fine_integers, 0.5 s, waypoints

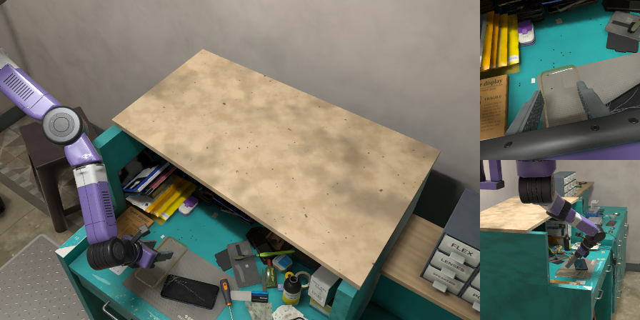R 361 -591 66, 64 0 -76, 1 -100 0, 56. Camera -155 -1248 1339, 55 39 -74, 58 -82 0
36088,-59054,6628,-29503,-103,-10786,5587

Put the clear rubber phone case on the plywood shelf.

36157,-59055,6553,-29496,-95,-10759,9043
